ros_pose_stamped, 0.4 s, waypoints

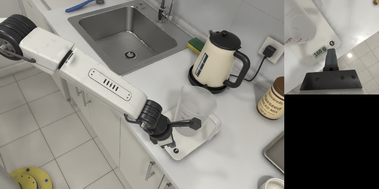R 573 -527 72, 42 -24 -87, -50 -87 0, 0. Camera 261 -707 684, 43 49 -76, 81 -59 9
pose: {position: {x: 0.5733, y: -0.5274, z: 0.0723}, orientation: {x: 0.935, y: -0.251, z: 0.243, w: 0.065}}
gripper: {position: 0.0000}

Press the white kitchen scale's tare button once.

pose: {position: {x: 0.5933, y: -0.5402, z: 0.0363}, orientation: {x: 0.935, y: -0.251, z: 0.243, w: 0.065}}
gripper: {position: 0.0004}
